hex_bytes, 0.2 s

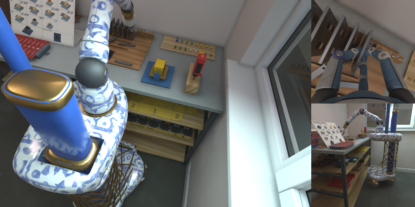R -98 693 1212, 4 81 58, 96 12 -24, 1, tips 0 -12 146, 6 4 145, -4 5 145. Base. Camera 1628, 8 78 62, 99 -10 0

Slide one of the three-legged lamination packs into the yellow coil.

81E7F27D3800800800D03800800800800800800800800800800800800
